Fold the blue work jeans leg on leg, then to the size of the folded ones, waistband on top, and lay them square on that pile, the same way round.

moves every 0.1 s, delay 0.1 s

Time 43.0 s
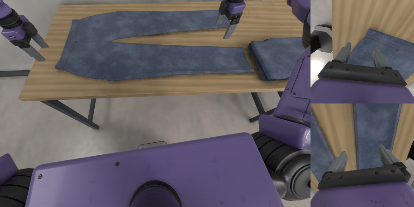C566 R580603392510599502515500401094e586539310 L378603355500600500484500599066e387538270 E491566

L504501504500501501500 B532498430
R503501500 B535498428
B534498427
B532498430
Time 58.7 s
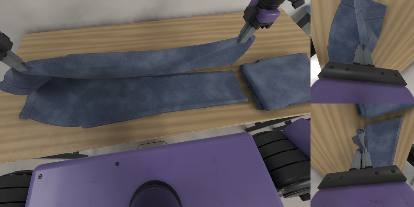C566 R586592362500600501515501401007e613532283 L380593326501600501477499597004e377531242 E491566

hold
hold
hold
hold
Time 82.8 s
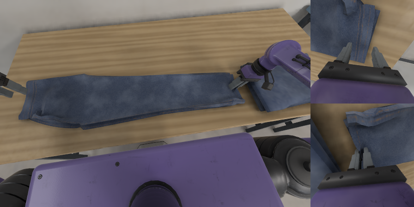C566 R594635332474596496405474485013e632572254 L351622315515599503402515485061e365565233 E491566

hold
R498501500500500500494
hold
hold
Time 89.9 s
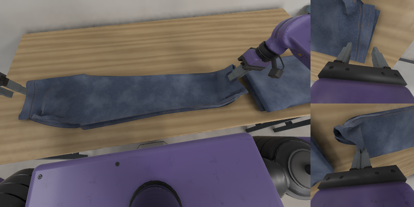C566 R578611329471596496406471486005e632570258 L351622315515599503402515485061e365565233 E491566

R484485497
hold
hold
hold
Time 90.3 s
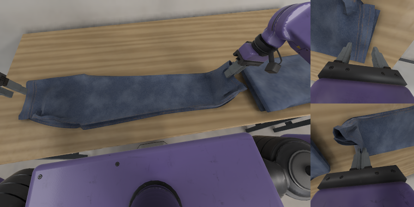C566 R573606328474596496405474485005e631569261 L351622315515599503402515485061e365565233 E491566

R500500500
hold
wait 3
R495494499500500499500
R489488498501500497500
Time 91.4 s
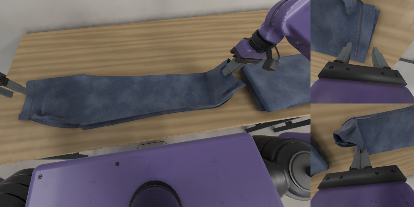C566 R567601328478598497404478485005e630567267 L351622315515599503402515485061e365565233 E491566

R470482495501499492500
R467483495501500491500
R463485494501500490500
R461486494502500489500
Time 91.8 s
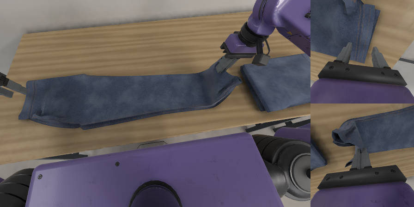C566 R556594326488599498402488485004e625562279 L351622315515599503402515485061e365565233 E491566

R458488494502500488500
R456490494502500486500
R454494493502500486500e457471546
R454498493502500485500e450471544
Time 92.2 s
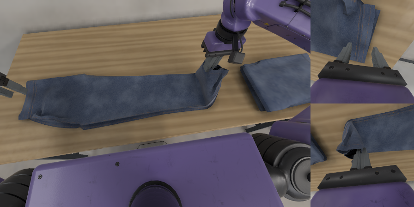C566 R544591324501600500401501485004e618555290 L351622315515599503402515485061e365565233 E491566

R453504493503500485500
R453509493503500485500
R454513493503500485500
R455516492502500486500e435481527
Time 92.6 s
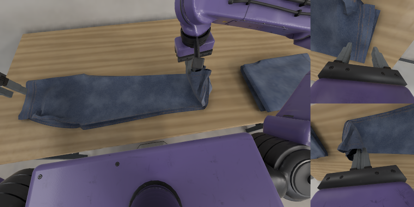C566 R526592321522598503404522485004e594542307 L351621315515599503402515485061e365565233 E491566

R458518493502500487500e436487522
R460520493502499488500e437493518
R464522495502499488500e440494512
R466523495502500489500e441499509
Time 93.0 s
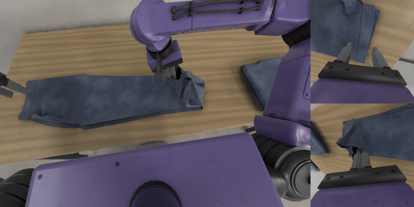C566 R513597319536593505408536486004e577539312 L351622315515599503402515485061e365565233 E491566

R468524495502500490500e445503506
R469524495502500491500e448507504
R471524496501499492500e451509501
R473523496501500492500e455510499
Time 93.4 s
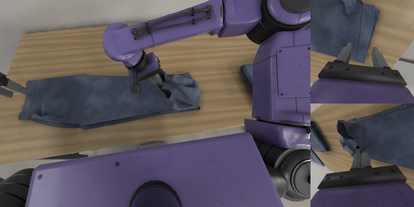C566 R501606317549587508414550487004e553539315 L351622315515599503402515485061e365565233 E491566

R476522497501500493500e459511498
R478520497501500494500e464512497
R480518497501500495500e469513497
R483516497501499496500e474511496
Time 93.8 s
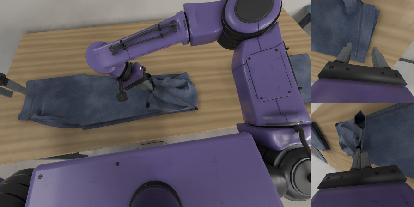C566 R492614316557582508419557488004e540543314 L351622315515599503402515485061e366565233 E491566

R489511498
hold
hold
hold
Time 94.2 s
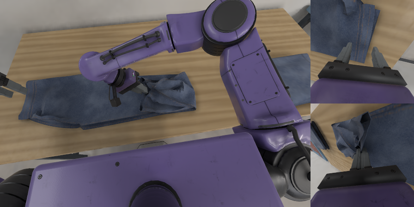C566 R489617315559580509421560487004e536545313 L351622315515599503402515485061e366565233 E491566

hold
hold
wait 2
R495503499500501499500
R490507499500501498500
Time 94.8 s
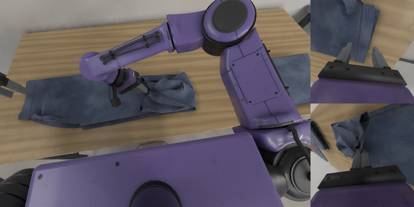C566 R489617315559580509421559487004e536545313 L351622315515599503402515485061e365565233 E491566

R484511497500500497500
R481513497501500497500
R480515497501500497500e476516493
R480517497501500498500e476518493
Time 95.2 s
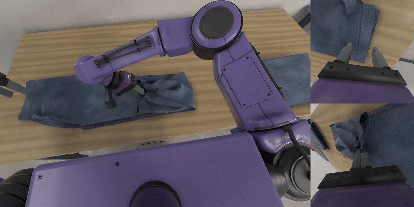C566 R484621315561579509422562488004e529547311 L351622315515599503402515485061e365565233 E491566

R482517497
R483517497501499499500
R486515498
R489512498500500499500
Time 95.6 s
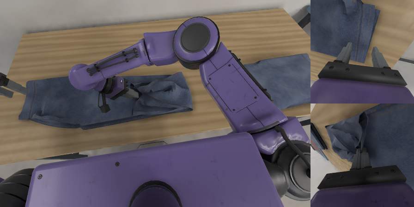C566 R478627314563577509424564488004e522553308 L351622315515599503402515485061e365565233 E491566

R493507499
hold
hold
hold
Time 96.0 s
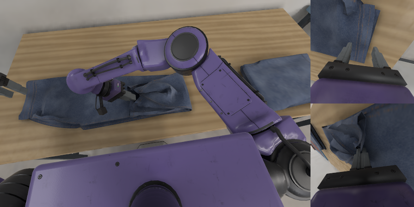C566 R475630313564577509424564488004e518556307 L351622315515599503402515485061e365565233 E491566

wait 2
R500500500500500500515
R499500500500500500519
R498499500
R497498500
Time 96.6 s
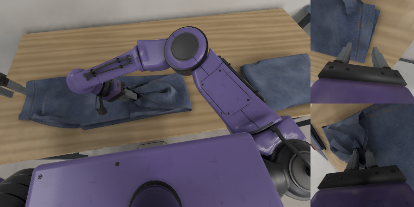C566 R475630313564577509424564488023e518556307 L351622315515599503402515485061e365565233 E491566

R495497499
R494497499e496502497
R495498499e499509501
R497499499500500501505e503513505
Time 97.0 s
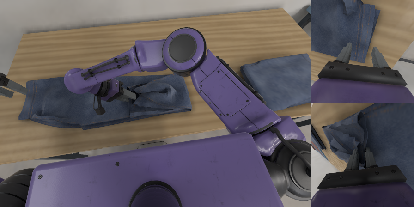C566 R473629313564577510424564488023e516556306 L351622315515599503402515485061e365565233 E491566

R497499500500499501503e504513505
R492497499499499502500e499509501
R486495498499498503500e494506497
R482492497498498504500e492506496
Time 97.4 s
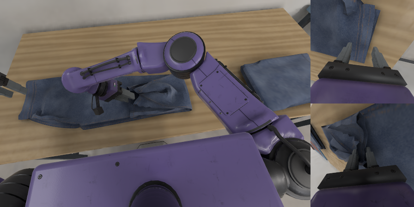C566 R472628313563577510424563487026e517560307 L351622315515599503402515485061e365565233 E491566

R482491497498497504500e495508497
R486489498497497505500e500504500
R491488499496495506500e504498503
R495485500494492507500
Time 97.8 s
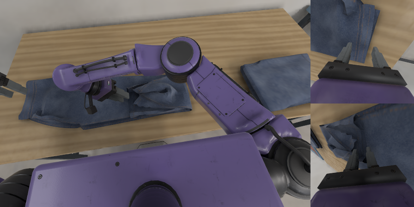C566 R465625312558581509421559483026e516562306 L351622315515599503402515485061e366565233 E491566

R496482501491489508503
R497480502489485509500e516491510
R498480502488483509493e518490510
R499481502489482509500
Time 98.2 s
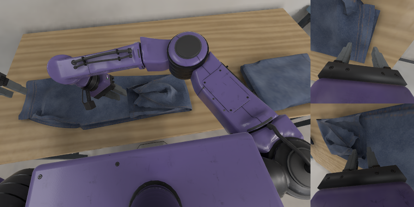C566 R464620312550586508419550469029e520560309 L351622315515599503402516485061e365565233 E491566

R500483502490482508500
R501487503491482508500
R503489503491483508500e518501510
R506491504492483508500e521504511
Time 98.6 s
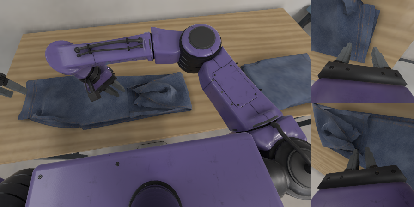C566 R464613313538592506425535444022e528559313 L351621315515599503402516485061e365565233 E491566

R509491504492483507496
R511492504493482507500e526507511
R512493505493482507500e526505510
R513494505494482507500
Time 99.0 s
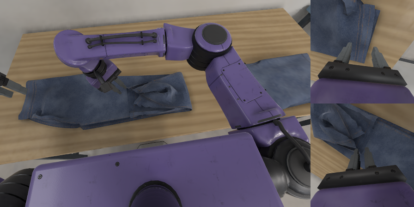C566 R466610314528596505436523427018e536561317 L351622315515599503402516485061e365565233 E491566

R513495505494482506497
R513496504495482506500
R512496504495482506500
R511498504496482506500
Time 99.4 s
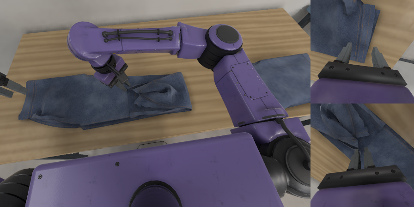C566 R470609316521598503450514415015e542564319 L351622315515599503402516485061e365565233 E491566

R510499504496482505500
R509500503496482505500
R509500503497483505497
R509500502497483505507
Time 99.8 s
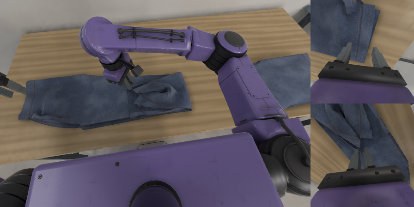C566 R474608317513599502469506405015e549569320 L351622315515599503402516485061e365565233 E491566

R508501502498484505500e515510501
R508501502498484504500
R507502502498484504500
R508503502498484504500
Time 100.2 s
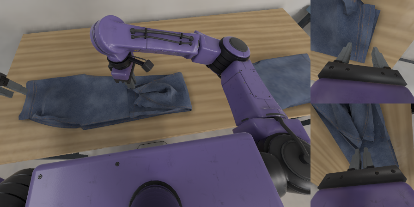C566 R477609318506600501490502401012e555575321 L351622315515599503402516485061e365565233 E491566

R507503502499483504503
R508503503499484504500
R506503502499486503495e510508499
R505503501499491502500e508502500
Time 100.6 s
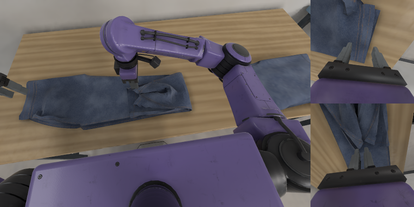C566 R479610319502600501507500400015e558579321 L351622315515599503402515485061e365565233 E491566

R502501500
hold
hold
R500500500
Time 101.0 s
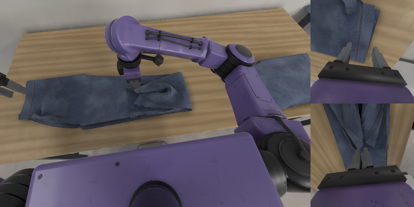C566 R480610319500600500515500401010e561579321 L351622315515599503402515485061e365565233 E491566

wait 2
R515501501500500500503
R530501501500500500496
R541503502e540506495
R542504502500500500495
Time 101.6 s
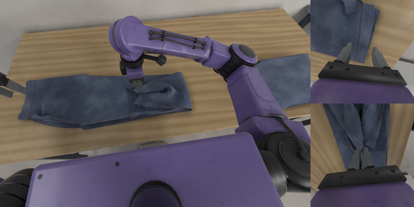C566 R486610320500600500515500401002e569579320 L351622315515599503402516485061e366565233 E491566

R538506502
R534507502
R530509501
R528511501e526511490
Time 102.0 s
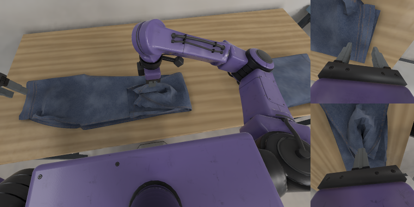C566 R497612320499600500515500401000e578582318 L351622315515599503402516485061e365565233 E491566

R526515501e522515489
R523520501
R516522501
R510522500
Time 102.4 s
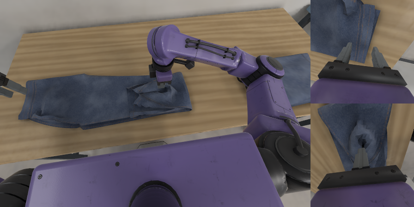C566 R506616321500600500515500401000e586586314 L351621315515599503402515485061e365565233 E491566

R504522500
R502521499e501518493
R500521499
R500520499
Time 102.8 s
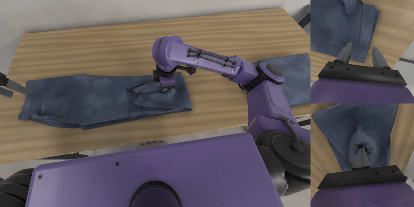C566 R509624321500600500515500401000e589591311 L351621315515599503402515485061e365565233 E491566

R500517500
R500512499500500500514
R498507499500500500508
R495505499500500500511
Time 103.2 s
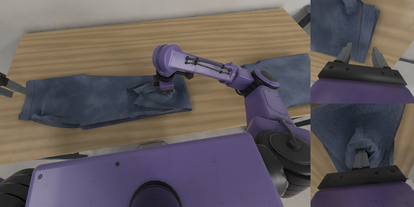C566 R509630321500600500515500401014e589596309 L351622315515599503402515485061e365565233 E491566

R491503499
R488502498500500500515
R486501498
R484500497501500500515e485503505
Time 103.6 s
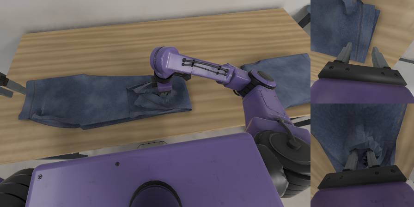C566 R506632320500600500515500401030e586597311 L351622315515599503402515485061e365565233 E491566

R483500497e483503505
R481500497500500500515e481504505
R480500497
R478500496500500500515
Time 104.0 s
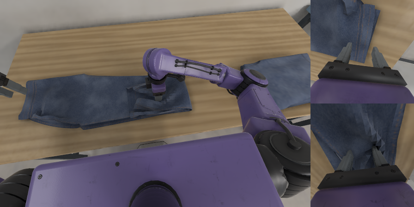C566 R500632319500600500515500401060e580598312 L351622315515599503402515485061e365565233 E491566

R478500496
R478500496500500501515
R479500496
R479499496500500501505e480502503
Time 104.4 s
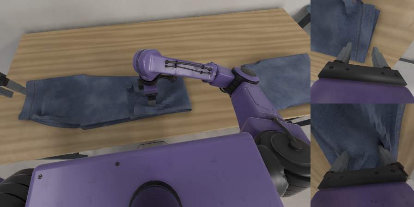C566 R492632318500600500515500401089e573597315 L351622315515599503402515485061e365565233 E491566

R480499496
R480500496
R481500496
R482500496
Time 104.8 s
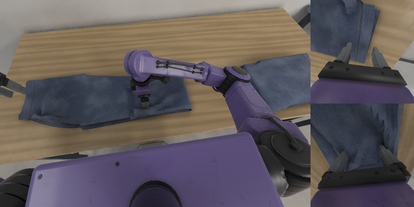C566 R485632316500600500515500401094e566597316 L351622315515599503402515485061e365565233 E491566

R483500497e483501501
R484500497e483502500
R484500498e484501500
R486500498e486500500
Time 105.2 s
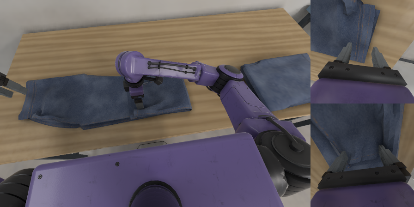C566 R480632315500600500515500401094e562597316 L351621315515599503402515485061e365565233 E491566

R490500498e490500500
Re495501499
hold
hold
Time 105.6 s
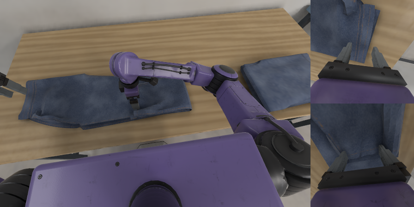C566 R476632315500600500515500401094e558597316 L351622315515599503402515485061e365565233 E491566

hold
R500501502
R499502504
R499502506
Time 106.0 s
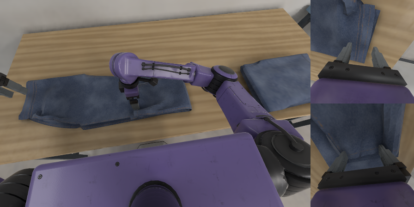C566 R476632315500600500515500401094e558597316 L351622315515599503402515485061e365565233 E491566

R499501508
R499500509
R499500511
R499500511
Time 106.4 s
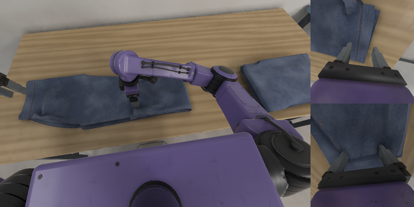C566 R476632318500600500515500401094e557597316 L351622315515599503402515485061e365565233 E491566

R499500511
R499499509e497503499
R499497507
R500492505
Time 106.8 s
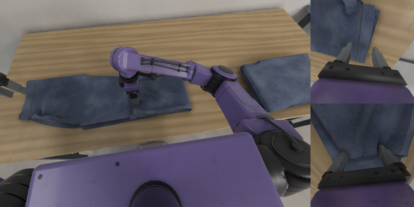C566 R475632321500600500515500401094e557597316 L351622315515599503402515485061e365565233 E491566

R501486504500500501500
R502481503500500502500
R505478502500501503500
R514474502499504504500e517486505
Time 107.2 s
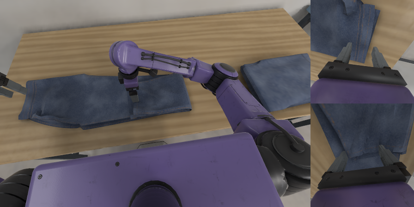C566 R476627322498600500515500401094e557595317 L351622315515599503402515485061e365565233 E491566

R523470502499508505500e527486504
R532470503498512506500e537486502
R537472503498514507500e543489498
R540477503497515507500e547493494
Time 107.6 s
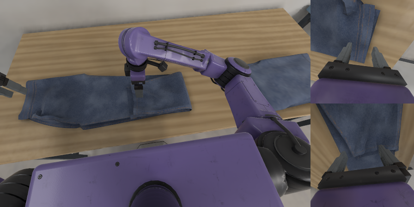C566 R483617323492600499505500400094e565590318 L351622315515599503402516485061e366565233 E491566

R542481503496515507500e550495490
R546485503496515508500e553499484
R549486504495516508500e556500479
R552487504495517509500e559501472
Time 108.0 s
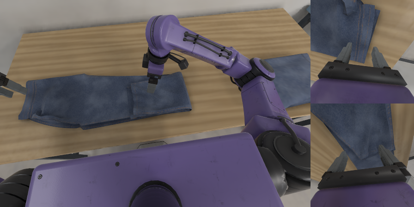C566 R500610325481598498486495401094e587588313 L351622315515599503402516485061e366565233 E491566

R554488504494518509500e560493467
R555489503493518509500e564483460
R555490503492518509500e564471454
R554491504492518509500e559467449
